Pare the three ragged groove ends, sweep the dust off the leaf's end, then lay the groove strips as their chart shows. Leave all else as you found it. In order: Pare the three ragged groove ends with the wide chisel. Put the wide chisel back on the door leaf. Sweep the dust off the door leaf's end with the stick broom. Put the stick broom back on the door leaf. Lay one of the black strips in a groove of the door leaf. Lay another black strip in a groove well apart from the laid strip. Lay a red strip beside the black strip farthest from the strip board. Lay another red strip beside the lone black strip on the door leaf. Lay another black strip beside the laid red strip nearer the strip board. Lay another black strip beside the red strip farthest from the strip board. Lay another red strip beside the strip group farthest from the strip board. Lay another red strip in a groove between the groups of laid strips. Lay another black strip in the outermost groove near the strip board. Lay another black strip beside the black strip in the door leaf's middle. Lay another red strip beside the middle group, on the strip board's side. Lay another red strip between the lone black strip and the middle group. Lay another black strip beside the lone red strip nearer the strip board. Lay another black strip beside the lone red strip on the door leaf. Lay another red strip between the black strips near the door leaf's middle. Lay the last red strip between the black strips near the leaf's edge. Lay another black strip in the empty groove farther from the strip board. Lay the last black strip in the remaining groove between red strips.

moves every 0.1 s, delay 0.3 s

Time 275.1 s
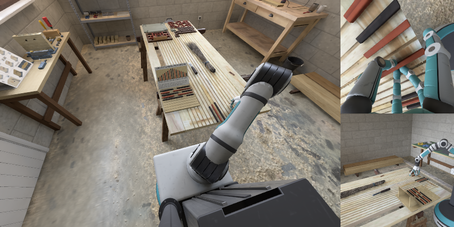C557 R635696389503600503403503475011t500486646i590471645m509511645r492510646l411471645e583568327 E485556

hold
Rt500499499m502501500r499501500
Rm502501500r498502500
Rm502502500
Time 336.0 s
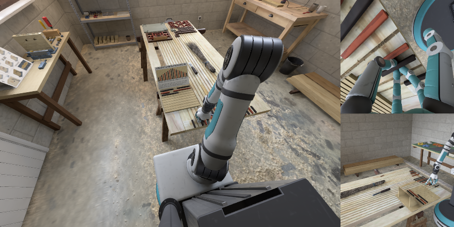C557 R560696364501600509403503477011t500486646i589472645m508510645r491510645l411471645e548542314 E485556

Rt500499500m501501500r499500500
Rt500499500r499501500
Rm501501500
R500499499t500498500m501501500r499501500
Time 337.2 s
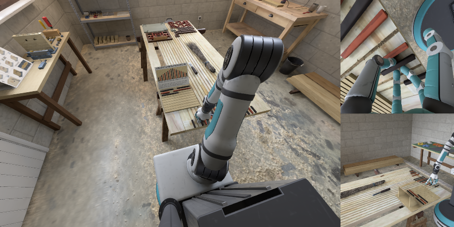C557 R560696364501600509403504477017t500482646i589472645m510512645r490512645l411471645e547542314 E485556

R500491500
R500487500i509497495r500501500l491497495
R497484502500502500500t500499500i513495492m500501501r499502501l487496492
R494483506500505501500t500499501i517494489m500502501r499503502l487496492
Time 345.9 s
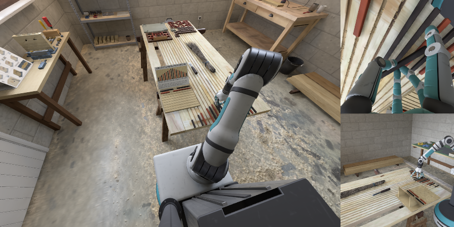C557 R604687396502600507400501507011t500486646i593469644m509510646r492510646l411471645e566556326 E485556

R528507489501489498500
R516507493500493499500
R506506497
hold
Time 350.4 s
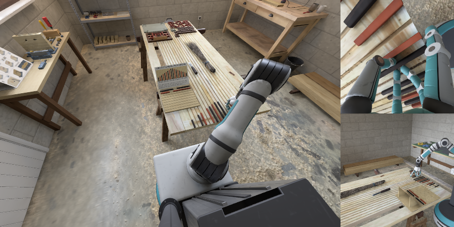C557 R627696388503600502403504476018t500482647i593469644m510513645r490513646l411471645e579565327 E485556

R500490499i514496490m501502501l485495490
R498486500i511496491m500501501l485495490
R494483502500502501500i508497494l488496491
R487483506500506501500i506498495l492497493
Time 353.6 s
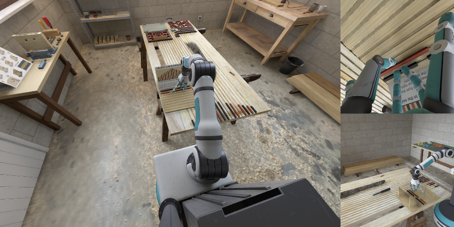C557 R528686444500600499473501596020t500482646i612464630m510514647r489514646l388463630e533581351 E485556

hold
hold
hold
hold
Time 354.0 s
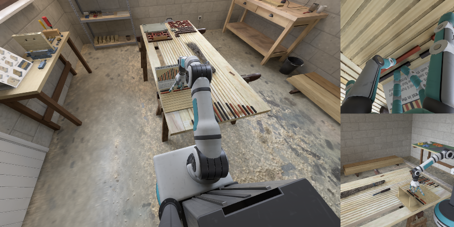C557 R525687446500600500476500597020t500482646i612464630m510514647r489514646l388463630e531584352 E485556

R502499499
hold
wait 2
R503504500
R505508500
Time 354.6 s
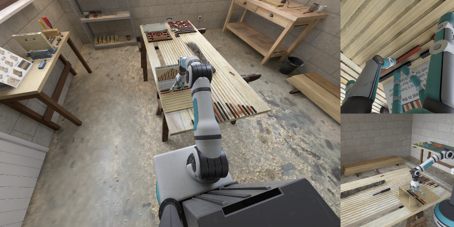C557 R525687446500600500476500597020t500482646i612464630m510514647r489514646l388463630e531584352 E485556

R505512500
R503512499
R502510499
R501506499
Rm500501500
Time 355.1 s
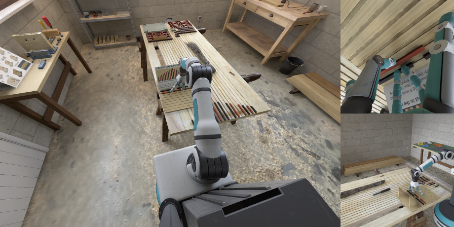C557 R526690446500600500476500597020t500482646i612464630m510514647r489514646l388463630e532586353 E485556

Rm500502501r500502501
R500502499t500501500i501499499m499501501r500501501
Rt500505500m498498501r502498501
Rm498498501
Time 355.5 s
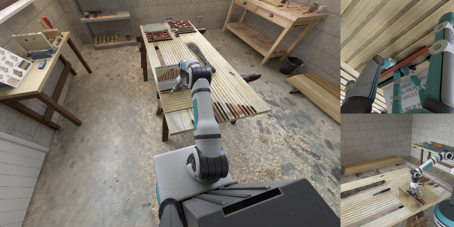C557 R527693446500600500476500597018t500482646i612464630m510513646r490513646l388463630e532587354 E485556

Rt500505500i501500499m501502501r500502501
Rt500502498m498499498r502499498
Rt500505496i498501502m496495496r504496496l504502504
Rt500508494i495502505m494492495r506493495l506502505
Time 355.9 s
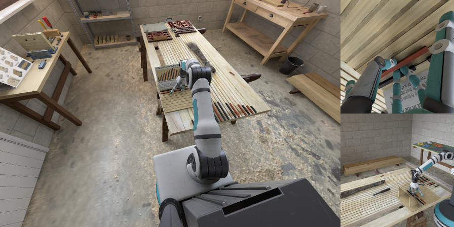C557 R527693447500600500476500597014t500485647i612463630m509511647r491511647l388463630e532587354 E485556

Ri493502506m495494496r504494496l506502505
Rt500508496i492502506r503495498l506502505
Ri494502505l506502505
Ri495502503m497494497l506502504
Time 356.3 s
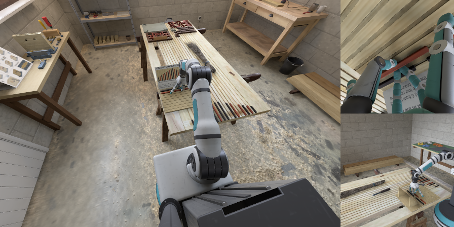C557 R527693446500600500476500597011t500486646i610464632m508511645r492511645l391465632e532587354 E485556

Ri495502503r502495497l506502504
R501499499l506502504
R501496499i494502503l507502504
R501490498i494502503
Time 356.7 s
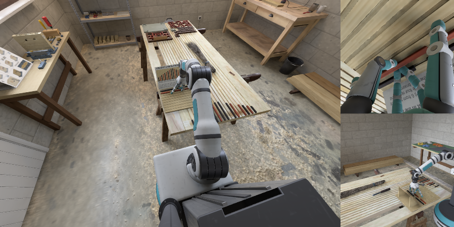C557 R527693446500600500476500597011t500486646i602467638m507511645r493511645l397467637e532587354 E485556

R503484497500499500500i494502503r502494497l504501502
R511482492500496500500i495502503l504501502
R521482487500493500500
R533485479500489500500
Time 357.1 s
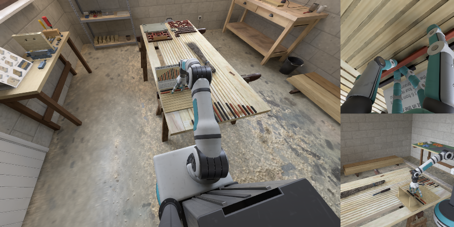C557 R527691446500600500476500597011t500486646i594469642m507511646r493511645l406469643e532586353 E485556

R541489473501486499500m498493496r501494497l502501501
R544493471501484499500
R543496472501483499500
R540499474501482499500
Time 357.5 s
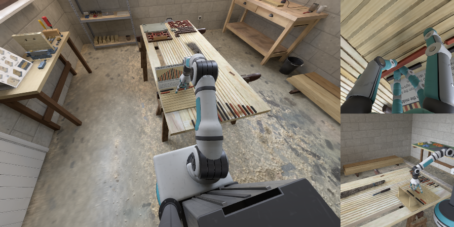C557 R535685441500600500466500594011t500486646i590471645m507510646r492510645l409470645e536577349 E485556

R538501475500482498500
R537502476500482498500
R536502476501481499500
R536501476501481499500
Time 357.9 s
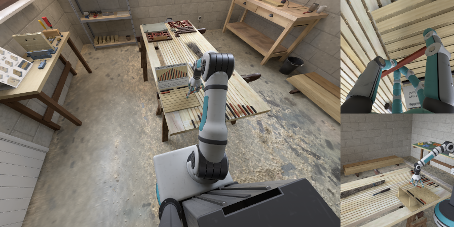C557 R554683429501600503443499582011t500486646i590471645m507510645r492510645l410471645e544566341 E485556

R537502476501481498500
R537502476501481498500
R536502476501481499500
R536501476501481499500
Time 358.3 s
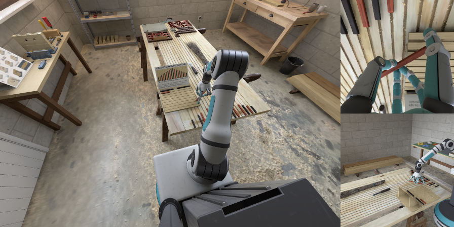C557 R569684419502600504422499563011t500486646i590471645m507510645r492510645l410471645e551561336 E485556

R536502476501481498500m499493496r501494497
R536502476501481498500
R536502476500481499500
R537502476500481499500
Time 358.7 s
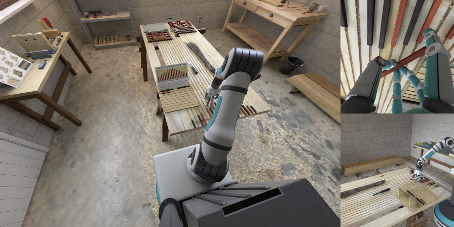C557 R585686408502600506407500538011t500486646i589471645m507510645r492510645l410471645e558557331 E485556

R537502476501481498500
R536502476501481498500
R534502476501482499500
R530505480501485499500m500493497r500494497
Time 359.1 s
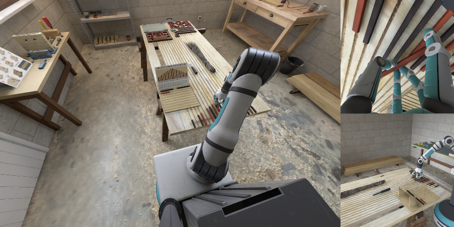C557 R601687398502600508400501509011t500486646i590471645m508510645r492510645l410471645e565556326 E485556

R523507484501488499500
R513508491500493499500
R505507496500497499500
hold
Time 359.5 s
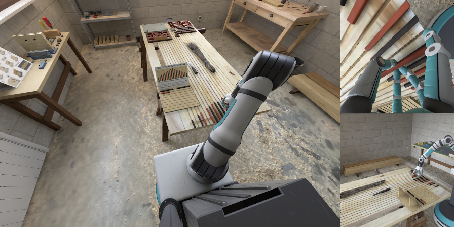C557 R616689389501600510401502483011t500485646i590471645m508510645r492510645l410471645e572556322 E485556

hold
hold
hold
hold
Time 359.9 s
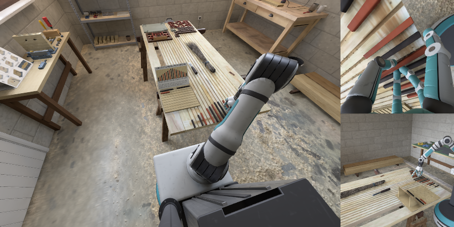C557 R620692386501599510403503476011t500485646i590471645m508510645r492510645l410471645e575558322 E485556

R499499499
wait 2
R499498499t500509495r499494498
hold
R499499499
R499501499
R499503499500499500500
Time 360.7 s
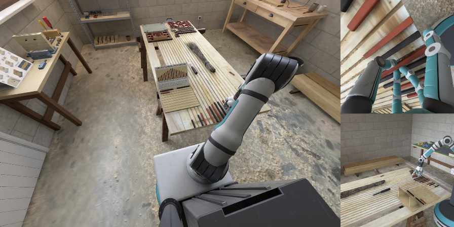C557 R619692386501599510403503476011t500485646i590471645m508510645r492510645l410471645e574558322 E485556

R499504499
R499504499
R502503499
R504502500
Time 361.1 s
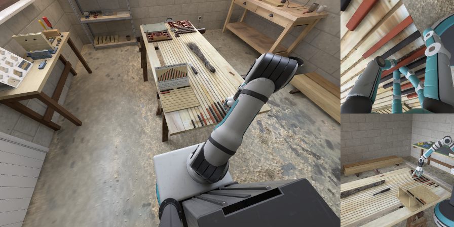C557 R619692386501599510403503476011t500485646i590471645m508510645r492510645l410471645e575558322 E485556

R501502499499500500500
R497502499497500499500
R498502499496500499500
R501501500496500499500
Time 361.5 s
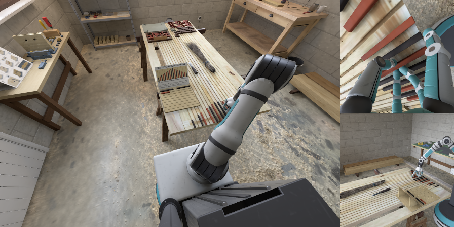C557 R620695386501600510403503475011t500485646i590471645m508510645r492510645l410471645e576560323 E485556

R501501499
R499500499499500499500t500507496m500495498r500495498
Rt500502499m500498500r500498500
R499499499t500499500m501500500r500501500
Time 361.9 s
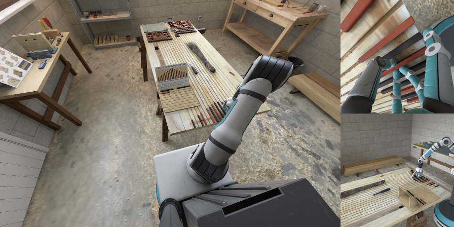C557 R620696386502600505403503475011t500485646i589471645m508510645r491510645l410471645e576561325 E485556

Rm501500500
R499499499t500499500m501501500r499501500
Rr498501500
Rt500499500m502501500
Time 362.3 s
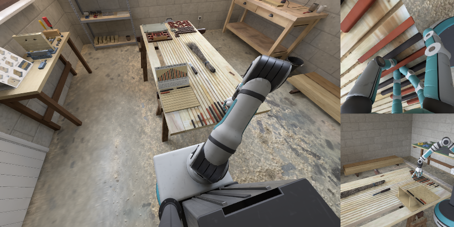C557 R620696386503600504403504475012t500484646i589471645m508511646r492511646l410471645e575561326 E485556

Rm502501500
hold
R499498499m501502500
R499497499
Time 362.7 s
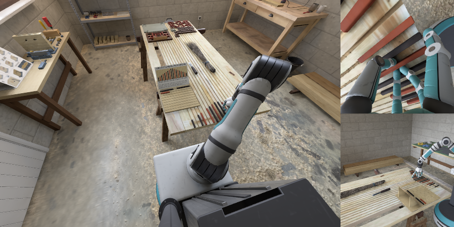C557 R620696386503600504403504475015t500483646i589471645m509511645r490512645l410471645e575561326 E485556

hold
Ri504499498r500501500l496499498
Rt500499500i513496492m500501501r499502501l487496493
Ri512496493l488496493
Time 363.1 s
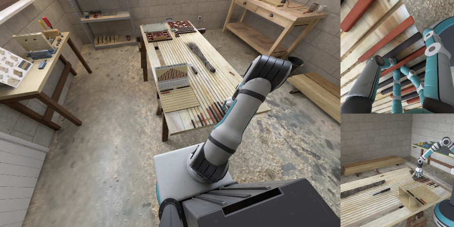C557 R619696386503600504403504475017t500483646i589471645m510513645r490512645l410471645e575561325 E485556

hold
R499498499
R499495499
R499491499
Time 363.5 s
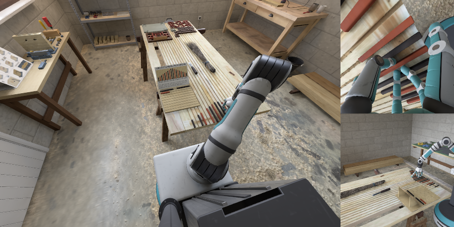C557 R619696386503600504403504475019t500482646i601468639m510513646r489513646l399467639e575561325 E485556

R499487499i511496491r501501500l489496491
R494484501500502500500r500501500
R488483504500505500500
R475486509500509501500
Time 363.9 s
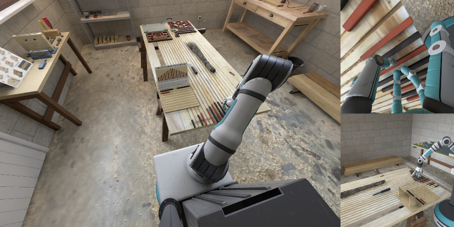C557 R619693386503600504403504475019t500482646i603467638m510514646r489514646l397467638e574560325 E485556

R463491513500514501500l499500499
R455495516500517500500
R452496517500518500500
R451496517500518501500
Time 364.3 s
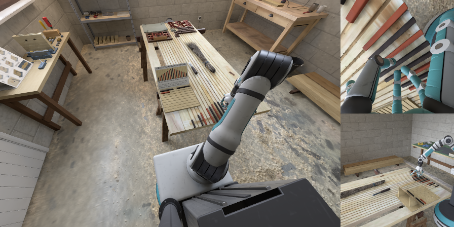C557 R611687390502600503401503486020t500482646i613463629m510514646r489515646l387463629e570556323 E485556

R451497517500518502500
R452497518500518501500
R452497518500519501500
R452497517500519501500
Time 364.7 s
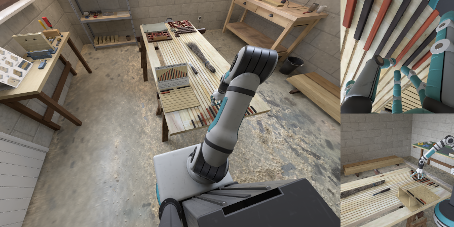C557 R591686397503600502401503513020t500482646i613463629m510514646r489515646l387463629e561554326 E485556

R452497517500518501500
R452497518500518501500
R452497518500519501500
R452497517500519502500
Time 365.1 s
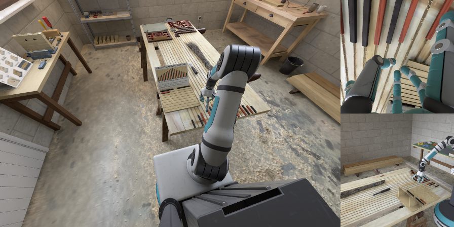C557 R570685405503600501408502540020t500482646i613463629m510514646r489515646l387463629e551554330 E485556

R452497517500518502500
R452497518500518501500
R452497518500518501500
R452497517500518501500
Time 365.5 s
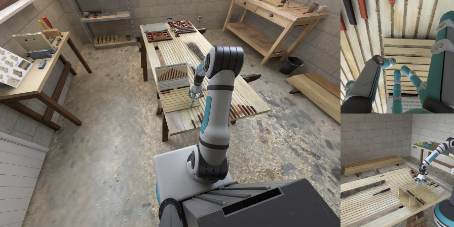C557 R549684414502600501423501564020t500482646i613463629m510514646r489515646l387463629e542557334 E485556

R452497518501518501500
R452498518501518501500
R452499518500517501500
R452501518500514501500
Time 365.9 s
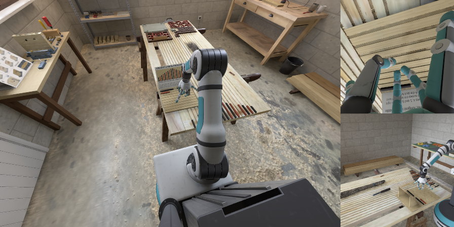C557 R528683422501600500444501583020t500482646i613463629m510514646r489515646l387463629e533561338 E485556

R452504518500512501500
R453506517500510501500
R457506515500507501500
R468504511501505501500
